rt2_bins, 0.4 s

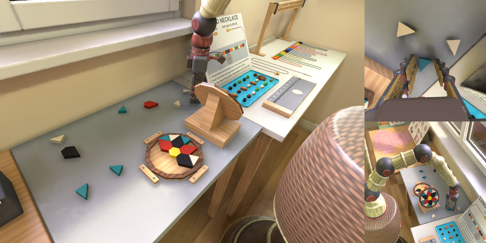R 592 193 788, 0 1 -100, 91 -41 0, 40. Camera 7 527 1202, 69 -33 -64, -39 -92 5

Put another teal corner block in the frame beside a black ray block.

0 128 128 128 128 128 128 204
